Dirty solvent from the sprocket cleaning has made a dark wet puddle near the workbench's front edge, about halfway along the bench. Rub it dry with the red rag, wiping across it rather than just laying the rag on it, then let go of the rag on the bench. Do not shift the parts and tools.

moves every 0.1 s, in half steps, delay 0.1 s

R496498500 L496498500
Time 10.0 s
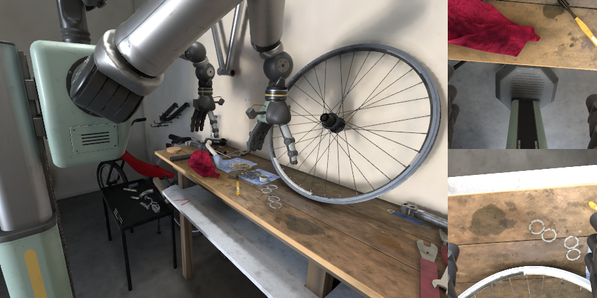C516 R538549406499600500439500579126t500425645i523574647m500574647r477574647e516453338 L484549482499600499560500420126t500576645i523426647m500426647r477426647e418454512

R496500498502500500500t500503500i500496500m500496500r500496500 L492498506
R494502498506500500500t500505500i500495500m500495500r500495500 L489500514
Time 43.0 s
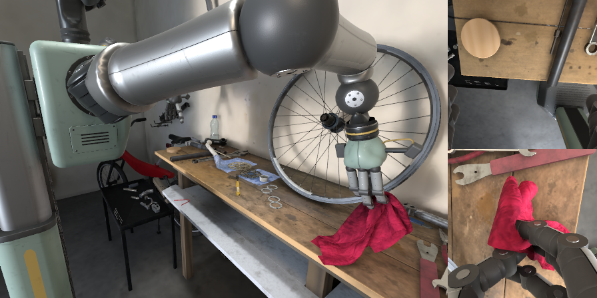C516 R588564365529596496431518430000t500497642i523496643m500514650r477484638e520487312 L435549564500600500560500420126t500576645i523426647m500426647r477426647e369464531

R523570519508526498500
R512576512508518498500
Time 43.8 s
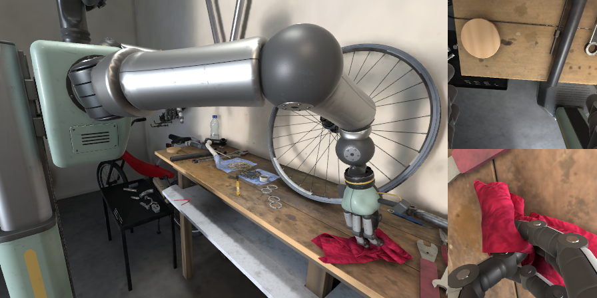C516 R593592369529596496419522446000t500497642i523496643m500514650r477484638e526496320 L435549564500600500560500420126t500576645i523426647m500426647r477426647e369464531

R498504498
hold
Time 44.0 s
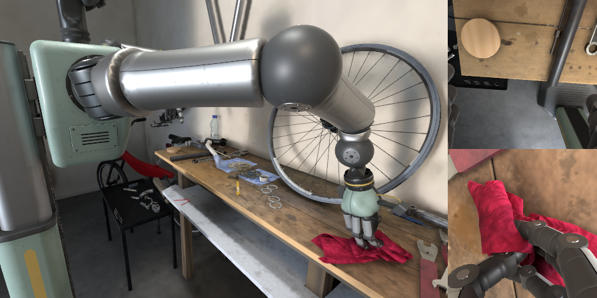C516 R593593369529596496419522446000t500497642i523496643m500514650r477484638e526497320 L435549564500600500560500420126t500576645i523426647m500426647r477426647e369464531

R498502498
Rt500521485m500472487r500501500
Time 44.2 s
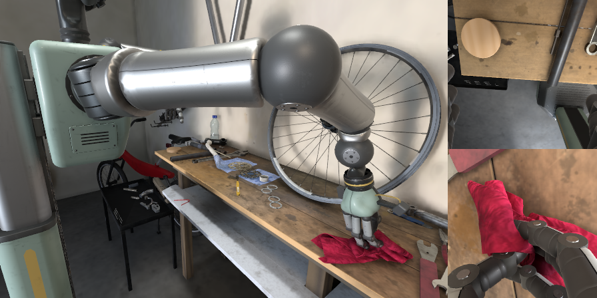C516 R593593369529596496419522446000t500497642i523496643m500514650r477484638e526497320 L435549564500600500560500420126t500576645i523426647m500426647r477426647e369464531

Rt500509493i500505500m500484492r500514505
Rt500482502i500524504m500508497r500538509
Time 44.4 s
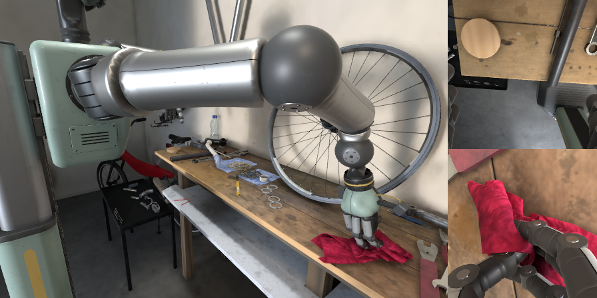C516 R593593369529596496419522446000t500497642i523496643m500514649r477485638e526497320 L435549564500600500560500420126t500576645i523426647m500426647r477426647e369464531

Rt500464504i500538505m500520498r500549508
R498502498500502500500t500462505i500537505m500528498
